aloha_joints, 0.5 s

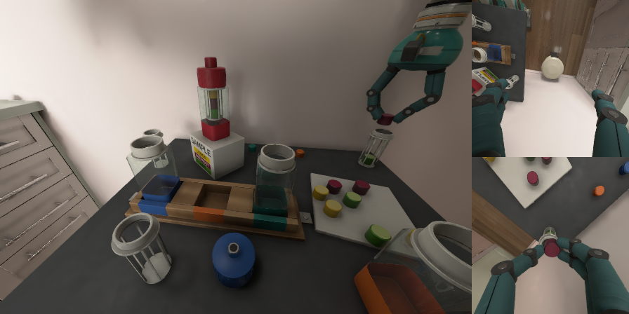R joints 80 58 -63 70 87 -91 -12, 566 -317 143, 0 -1 -100, 76 65 -1, 18, tips 0 -17 146, 12 18 147, -12 18 147. L joints 88 90 -58 92 104 -104 -64, 439 421 316, 1 0 -100, -1 100 0, 126, tips 0 75 145, 12 -74 147, -12 -74 147. Torso joints 479. Base. Head 4 33. Camera 197 6 253, 84 5 -55, 6 -100 0
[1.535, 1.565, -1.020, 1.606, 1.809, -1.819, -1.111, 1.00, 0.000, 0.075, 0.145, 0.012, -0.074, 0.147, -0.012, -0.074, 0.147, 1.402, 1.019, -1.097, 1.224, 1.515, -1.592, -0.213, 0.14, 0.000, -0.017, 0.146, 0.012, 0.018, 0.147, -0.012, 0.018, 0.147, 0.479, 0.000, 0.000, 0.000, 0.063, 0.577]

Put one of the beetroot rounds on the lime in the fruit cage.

[1.530, 1.562, -1.023, 1.603, 1.808, -1.816, -1.113, 1.00, 0.000, 0.075, 0.145, 0.012, -0.074, 0.147, -0.012, -0.074, 0.147, 1.410, 0.988, -1.128, 1.155, 1.512, -1.565, -0.250, 0.03, 0.000, -0.011, 0.144, 0.012, 0.013, 0.146, -0.012, 0.014, 0.145, 0.480, 0.000, 0.000, 0.000, 0.063, 0.577]
